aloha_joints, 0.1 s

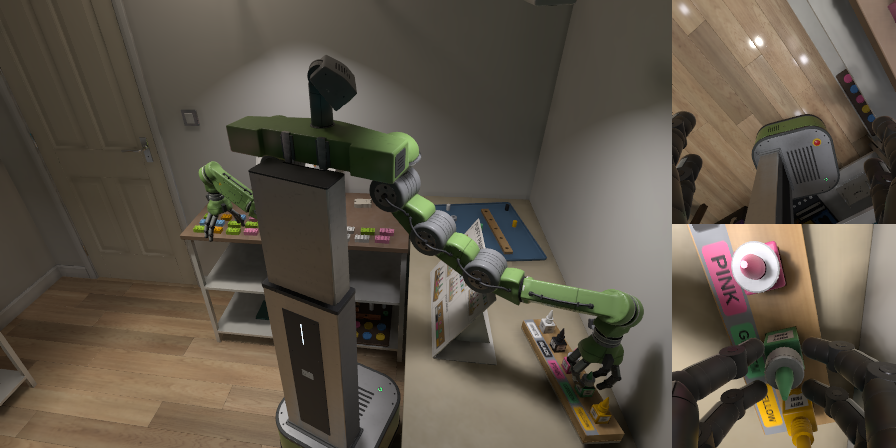R joints 95 48 5 47 136 125 112, 23 -786 99, 0 0 -100, 33 -94 0, 27, tips 19 -22 147, 18 21 146, -18 22 146, -18 -22 146. L joints 91 -36 90 63 69 -158 141, 76 543 162, 0 0 -100, 96 -30 0, 126, tips 18 74 147, 18 -74 147, -18 -74 147, -18 74 147. Torso joints 708. Base. Camera -891 -603 1061, 71 45 -54, 50 -86 -5
[1.583, -0.637, 1.573, 1.098, 1.204, -2.759, 2.460, 1.00, 0.018, 0.074, 0.147, 0.018, -0.074, 0.147, -0.018, -0.074, 0.147, -0.018, 0.074, 0.147, 1.666, 0.842, 0.094, 0.817, 2.379, 2.175, 1.948, 0.22, 0.019, -0.022, 0.147, 0.018, 0.021, 0.146, -0.018, 0.022, 0.146, -0.018, -0.022, 0.146, 0.708, 0.000, 0.000, 0.000]

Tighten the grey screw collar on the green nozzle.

[1.583, -0.637, 1.574, 1.098, 1.204, -2.759, 2.460, 1.00, 0.018, 0.074, 0.147, 0.018, -0.074, 0.147, -0.018, -0.074, 0.147, -0.018, 0.074, 0.147, 1.668, 0.831, 0.134, 0.776, 2.392, 2.161, 1.422, 0.22, 0.019, -0.021, 0.146, 0.018, 0.022, 0.146, -0.018, 0.022, 0.146, -0.018, -0.021, 0.146, 0.708, 0.000, 0.000, 0.000]
